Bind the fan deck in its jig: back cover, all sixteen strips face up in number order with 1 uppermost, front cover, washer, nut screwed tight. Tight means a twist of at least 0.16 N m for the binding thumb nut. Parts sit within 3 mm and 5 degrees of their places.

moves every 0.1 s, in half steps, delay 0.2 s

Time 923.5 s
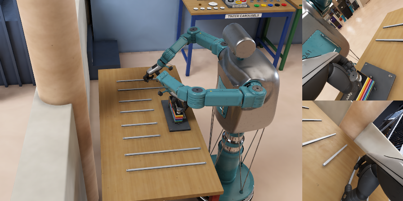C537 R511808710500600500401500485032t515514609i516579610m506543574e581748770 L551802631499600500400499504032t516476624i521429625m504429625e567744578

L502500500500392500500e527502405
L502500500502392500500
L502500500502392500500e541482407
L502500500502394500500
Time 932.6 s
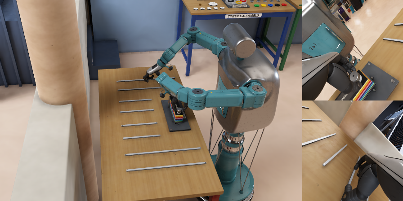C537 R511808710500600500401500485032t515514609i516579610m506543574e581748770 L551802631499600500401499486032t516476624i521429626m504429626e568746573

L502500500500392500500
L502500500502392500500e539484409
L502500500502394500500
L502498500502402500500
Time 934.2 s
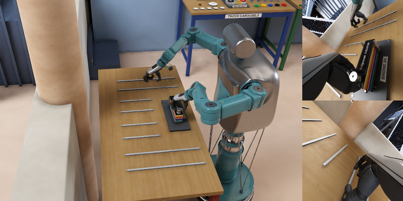C537 R511808710500600500401500485032t515514609i516579610m506543574e581748770 L551802631501600501598500479033t516477624i521429626m504429626e575741553

L498500502498392500500e465498604
L500504500498392498500e475462607
L498500500498390500500e486434603
L498498500498398500500e494452586
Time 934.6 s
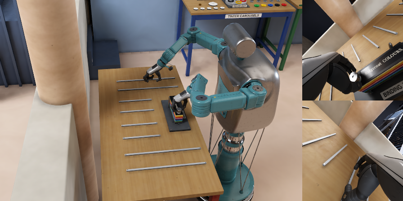C537 R511808709500600500401500485032t515514609i516579610m506543574e581748770 L551802632500600501584499554033t516477624i521429626m504429626e568739574

L498498500498410502500e494514550
L498500498500438500500e495548521
L500502498500470500500
hold
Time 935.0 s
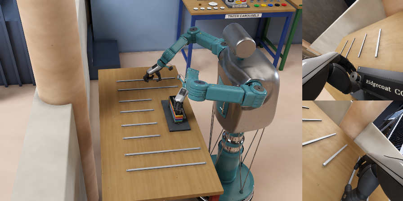C537 R511808710500600500401500485032t515514609i516579610m506543574e581748770 L551802631500600500536500593033t516477624i521429626m504429626e566739586

hold
hold
Lt499496501i500506500m500506500
hold
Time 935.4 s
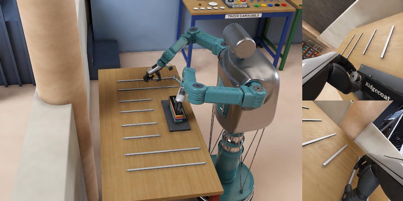C537 R511808710500600500401500485032t515514609i516579610m506543574e581748770 L551802631499600500533500595033t516477624i521429626m504429626e566740586

Lt500495500i500506500m500506500
Lt500494500i500501500m500501500
Lt500498499i500503499m500502499
Lt500493498i500506498m500503498
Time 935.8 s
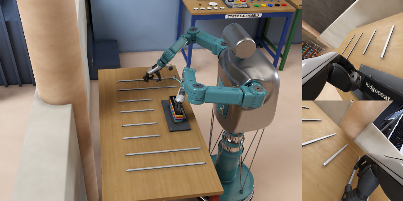C537 R511808710500600500401500485032t515514609i516579610m506543574e581748770 L551802631499600500533500594024t515472625i521434626m504434626e566740586

Lt501488496i500510497m500506498
Lt501484496i500512497m500507498
L500500500500508500500
L502500502500524500500t501485496e501484492
L502500502500550500500
L502500502500580498500e506466462
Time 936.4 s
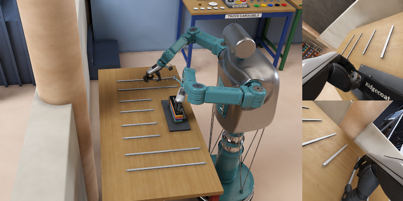C537 R511808710500600500401500485032t515514609i516579610m506543574e581748770 L551802631499600500540500592021t515471624i521436626m504435625e566738586

L502500500500600498500
L502500500500606500500
L502500500500608500500e521472418
L502500500500608500500
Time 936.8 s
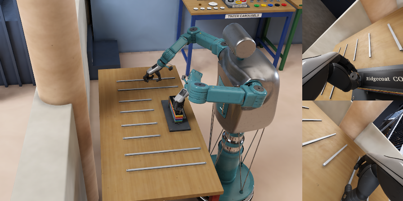C537 R511808710500600500401500485032t515514609i516579610m506543574e581748770 L551802632500600500588500548021t515471624i521436626m504435626e568732575

L502500500500606500500e535480408
L502500500500606498500
L502500500500606498500e543482418
L502502498500606498500
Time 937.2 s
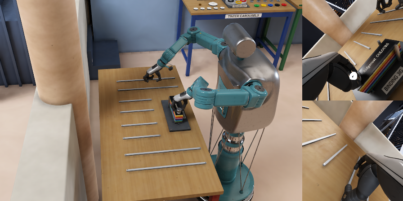C537 R511808709500600500401500485032t515514609i516579610m506543574e581748770 L551802632500600499596500472021t515471624i521436626m504435625e575728556

L502502498500594500500
L500500500502572500500e514462498
Re500504500 L500502500502554498500
L500500500500546498500e501468518
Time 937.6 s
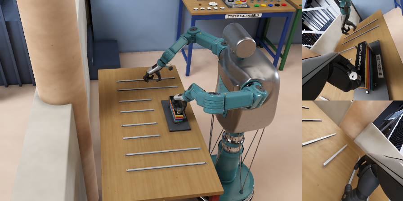C537 R511808710500600500401500485032t515514609i516579610m506543574e581747770 L552802631500600499558500419021t516471624i522436626m504435625e581721548

L498500500500544500500e498508502
L498500502500550500500e494562477
L500500500500558500500e491600470
L500500500500564500500e489608482
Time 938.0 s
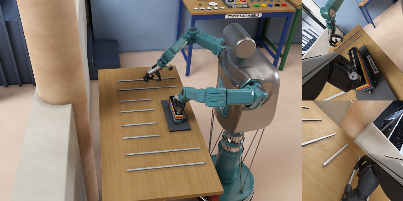C537 R511808710500600500401500485032t515514609i516579610m506543574e581749770 L552802631500600500533500405021t516472625i521437626m504435625e581723548

L500500500500572500500e486602502
L500502500500588500500
L500502500500602500500
L500500500500608500500
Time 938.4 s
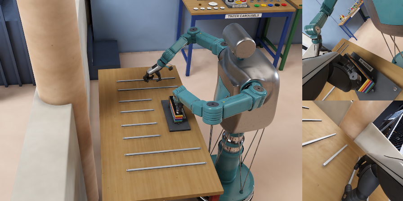C537 R511808709500600500401500485032t515514609i516579610m506543574e581748770 L551802631500600500476500403021t516472625i521437625m504436625e578743548

L500500500500610500500e459514591
L500500502500610500500
L500500502498610500500e470490601
L500500502498610502500t499484495m501504498
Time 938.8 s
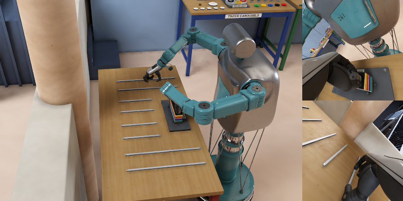C537 R511808709500600500401500485032t515514609i516579610m506543574e581748770 L551802630500600501420501440021t516472625i522437626m504436625e570747565

L497500504498610502500e485484593
L497500504498610502500
L499500504498604502500
L499500504498592502500
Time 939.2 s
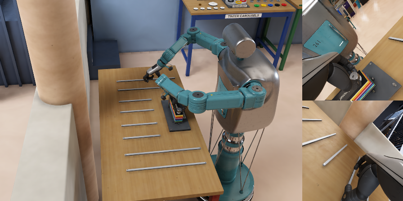C537 R511808709500600500401500485032t515514609i516579610m506543574e581748770 L551802630500600501401500514021t517471624i522436626m505435625e566745583

L499500504498572502500
L500500502498540502500
L500500502
hold
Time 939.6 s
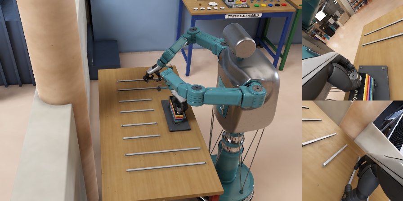C537 R511808709500600500401500485032t515514609i516579610m506543574e581748770 L551802631501600500426500567021t517471624i522436626m505435625e566744590

hold
Lt499491498i499506498m500503499
Lt500498500i500501500m500501500
Lt500501500i500499500m500499500
Lt500501500i500499500m500498500
L500500502t500502500i500498500m500498500
Lt500502500i500498500m500497500
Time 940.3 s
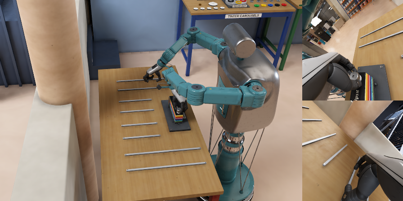C537 R511808710500600500401500485032t515514609i516579610m506543574e581748770 L551802631500600500427500569025t517473625i522434626m505433626e566744590

Lt499506500i500493500m500495500
Lt499505500i499494499m500496500
Lt499503500i499496500
Li499500500
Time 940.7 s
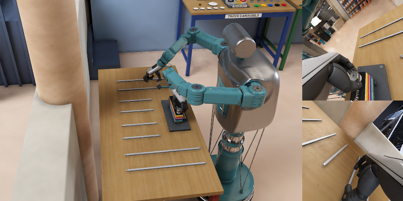C537 R511808710500600500401500485032t515514609i516579610m506543574e581748770 L551802631500600500427500569035t516478625i521428625m505428626e566744590

L500496500i500501500
L500486500
L500476500e500480498
L500472500e500474500
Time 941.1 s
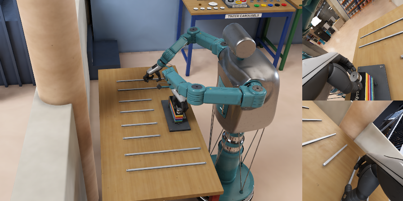C537 R511808710500600500401500485032t515514609i516579610m506543574e581748770 L551800631500600500427500569035t516478625i521428625m505428626e566743590

L500476500m499500500e503476496
hold
hold
hold
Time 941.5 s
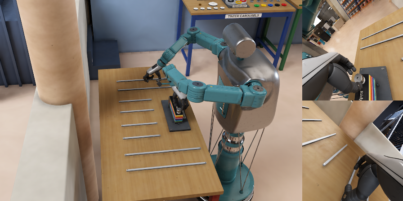C537 R511808710500600500401500485032t515514609i516579610m506543574e581748770 L551797631500600500427500569035t516478625i521428625m504428626e566739590

hold
L500500500i500499500
Lt499506501i499492502m501508495
Lt499517502i497480502m501519482
Lt499527500i495473499m502527464
Lt500525498i495476496m502519457
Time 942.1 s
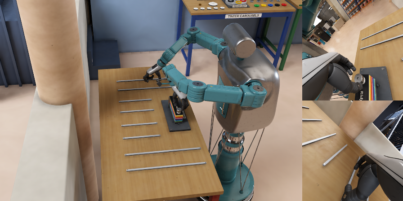C537 R511808710500600500401500485032t515514609i516579610m506543574e581748770 L551797631500600500427500569046t515489626i519414628m505443613e566739590

Lt501518496
Lm500502488
Lm500500495
Li500499500
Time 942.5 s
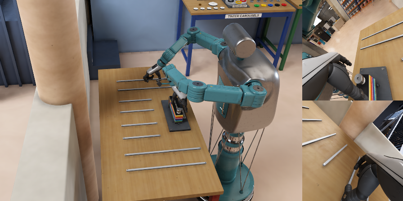C537 R511808710500600500401500485032t515514609i516579610m506543574e581748770 L551797631500600500427500569070t515511623i515395624m506457577e566739590

hold
Lt500496501i500504501
L500500500500488500500t500487502i500512502
L500500500500472500500t500482501i500511501
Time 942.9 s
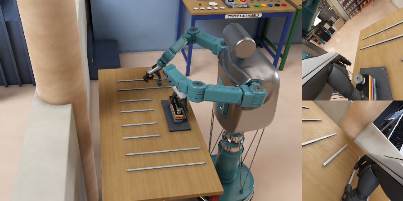C537 R511808710500600500401500485032t515514609i516579610m506543574e581748770 L551797631500600500427500569071t515512623i515395624m506456574e566739590

L500500498500448500500t500485501i500513501
L500500498500426500500t500488500i500512500e501494468
L500500498502412500500t500488500i500512500e501486456
L500498498502406500500t500486500i500510500
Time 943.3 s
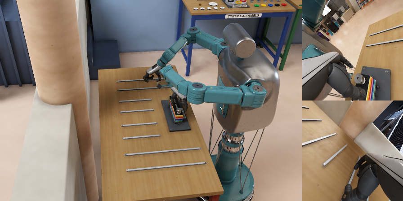C537 R511808710500600500401500485032t515514609i516579610m506543574e581748770 L551797631500600500408500539044t516493624i515412626m506456574e566740586

L502498498500406500500i500511500
L502500498500406498500t500498500i500503500
L502502500500408498500t500503500i500501500e519500420
L502500500500408500500t500499500i500503500
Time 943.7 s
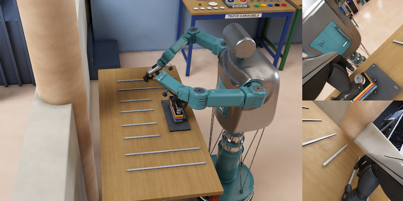C537 R511808709500600500401500485032t515514609i516579610m506543574e581748770 L551797631500600500404500472025t515481625i515424626m506457574e568740572

L502498500500416500500t500496499i500507499
L502500500502426500500t500499500i500501500
L502502500507448509500t500499500i500502500e528488442
L502504498515470521500i500499500
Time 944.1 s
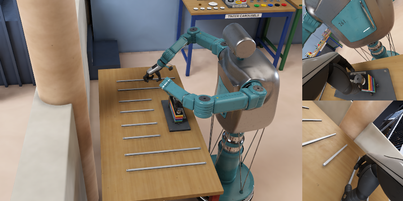C537 R511808709500600500401500485032t515514609i516579610m506543574e581748770 L551797631500600500438500422023t516480624i515428625m506457574e573739557

L505506497518484527500
L507508497518488529500
L506508499517488531500
L504508499517488533500
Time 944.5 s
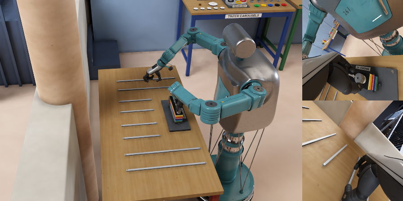C537 R511808709500600500401500485032t515514609i516579610m506543574e581749770 L552798631479597511453499412023t516480624i515427625m506457574e580738545

L504508499517488533500e533490461
L504510499515486533500e527486472
L504510499513486532500
L506510499513488532500e525516472
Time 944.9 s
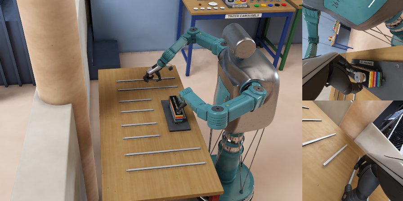C537 R511808710500600500401500485032t515514609i516579610m506543574e581748770 L552800631455587518462499407023t516480624i515427625m506457574e586737537

L506510501513490532500
L506510501513488534500
L504510501510486536500
L502508500510486536500
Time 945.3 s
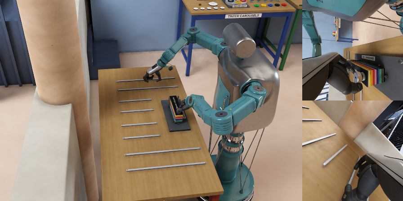C537 R511808710500600500401500485032t515514609i516579610m506543574e581748770 L552801631437575521469500405023t516480624i515427625m506457574e591746532

L502510500508486536500
L502510500508486536500
L500506500506490527500
hold
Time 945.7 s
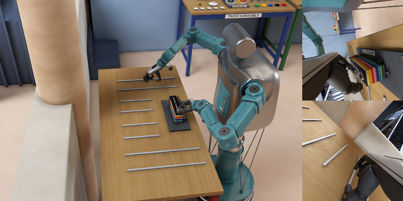C537 R511808710500600500401500485032t515514609i516579610m506543574e581748770 L553803631417553517480500402023t516480624i515427625m506457574e600766529

L500500500
hold
Lt500499500
Lt500495500i500504500
hold
Lt500495500i500504500
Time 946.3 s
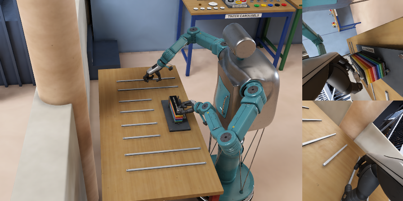C537 R511808710500600500401500485032t515514609i516579610m506543574e581748770 L552802631415550517481500402022t516479624i515428625m506457574e602769529

Lt500496500i500504500
Lt499501500i499504500
Li499504500
hold
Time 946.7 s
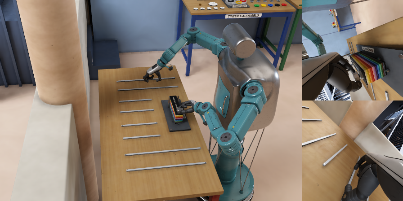C537 R511808710500600500401500485032t515514609i516579610m506543574e581748770 L552802631415550517481500402016t515476625i515433626m506457574e602769529

Lt500490498i501508498m500500499
Lt502479495i503517495m500500497
Lt503471490i505526489
Lm500500497
Lt503472490i504527489m500500497
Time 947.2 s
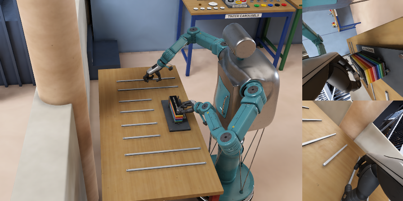C537 R511808709500600500401500485032t515514609i516579610m506543574e581748770 L552802631415550517480500402012t516473624i517435625m506457571e602769529

Lm500500497
Lm500500497
L500500500
Lm500500497
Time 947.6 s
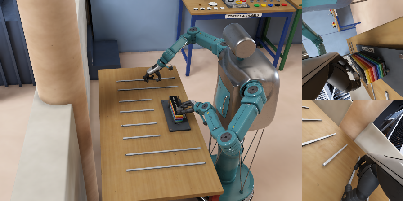C537 R511808710500600500401500485032t515514609i516579610m506543574e581748770 L552802631415550517481500402012t515473624i515436625m506456568e602769529

L500500498500510500500
L500502498500522500500m500500497
L499502496500530500500
L499502496500532500500
L499502496500532500500m500499499
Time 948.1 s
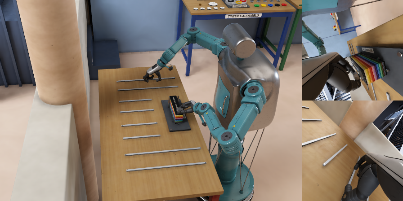C537 R511808709500600500401500485032t515514609i516579610m506543574e581748770 L552803631418550528468500405012t515472624i515436625m507456564e602763527

L498500498500530500500
L498500498500530498500
L496502497500532498500
L496502497500532500500
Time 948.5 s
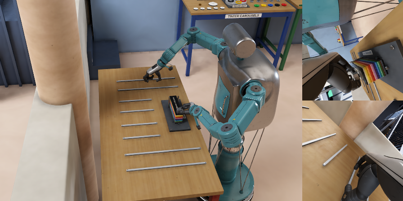C537 R511808709500600500401500485032t515514609i516579610m506543574e581748770 L552802630426550546447500415012t515472624i515436625m507456563e597747528

L496500497500532500500
L496502497498532500500
L496502497498532500500
L496502497500532500500e475482530
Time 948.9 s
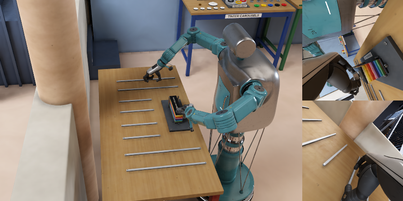C537 R511808709500600500401500485032t515514609i516579610m506543574e581748770 L552802630439550561429500429011t516472624i515435625m507455563e589733535

L496502499500532500500e480500521
L496502499498532500500
L498502500498532500500e480508521
L498502500500532498500t502475491
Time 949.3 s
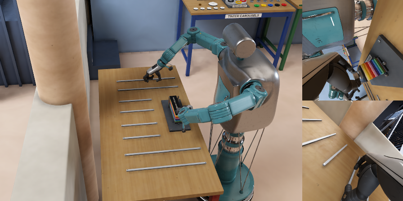C537 R511808709500600500401500485032t515514609i516579610m506543574e581748770 L552802630454550573415499447011t516471623i515434625m507455563e585730540

L496502499500532498500e481524519
L496502501500534500500
L498504502500532500500e478524527
L498504502500530500500t500476492i505529488e482526522
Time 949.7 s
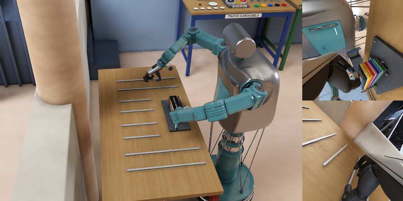C537 R511808709500600500401500485032t515514609i516579610m506543574e581748770 L551802630472550582405500468010t517470623i515434626m507455563e581733544

L498502500500524500500
L500504500500516500500
hold
hold
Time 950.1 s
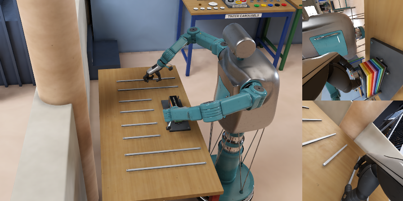C537 R511808710500600500401500485032t515514609i516579610m506543574e581748770 L551802630486550585401500483011t517470623i519434626m507455563e578737548

Lt500478493
Lt500490497i500513496
Lt500500499i500499500
Lt500501500
Lt500501500i501498500
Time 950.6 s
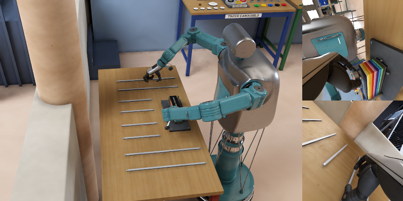C537 R511808710500600500401500485032t515514609i516579610m506543574e581748770 L551802629486550585401500484012t517472623i519434626m507455563e578737549

Lt501501500i501498500
Lt501503500i501496500
Lt499506501i498496500m500501505
L500500502i496497500m500500506
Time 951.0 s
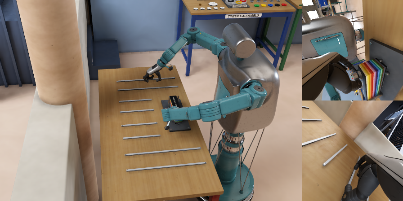C537 R511808710500600500401500485032t515514609i516579610m506543574e581748770 L551803630487550585401500485017t517474624i520430626m507455563e577737549

Li496498499m500500506
Lm500500506
L500490498t499500500m500501505e506504491
L501474492i499500500e511502482
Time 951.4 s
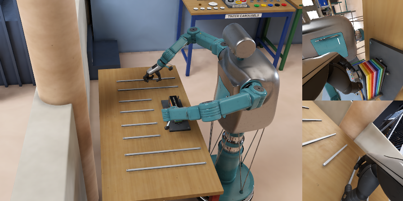C537 R511808710500600500401500485032t515514609i516579610m506543574e581748770 L551803630486550585401500485023t516479625i516427625m507456570e577737549

L503460482496500497500e515480480
L504452472486498496500e517460482
L506448464477496494500e521452481
L507446457471496493500e525446482
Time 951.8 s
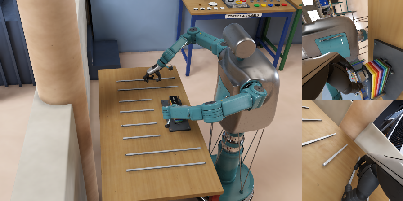C537 R511808710500600500401500485032t515514609i516579610m506543574e581748770 L552794625487556582401500484022t516479624i515427625m507457574e580733545

L507446455469496491500e524444490
L507450457469496491500e524456488
L508460465475496494500e520470489
L504472474483498495500
